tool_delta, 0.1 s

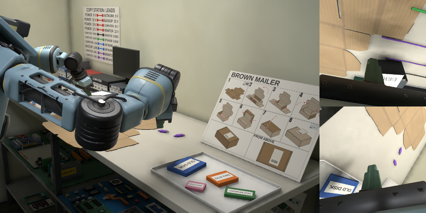R 5 368 1131, -6 83 55, -13 -55 82, 0. L -327 428 1682, 30 93 23, -61 0 79, 0. Base. Camera 495, 0 26 96, 100 -1 0

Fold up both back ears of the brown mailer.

R510528552507503494500 L500500500500500500501 B500500500
